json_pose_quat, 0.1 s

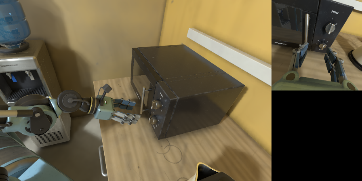R 557 462 137, 67 61 -41, 67 -74 0, 67. Camera 735 88 590, -32 71 -63, 89 45 6
{"arm": {"position": [0.557, 0.462, 0.137], "rotation": [0.197, -0.784, -0.301, -0.506], "gripper": 0.067}}

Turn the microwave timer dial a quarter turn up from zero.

{"arm": {"position": [0.592, 0.458, 0.111], "rotation": [0.209, -0.753, -0.281, -0.557]}}
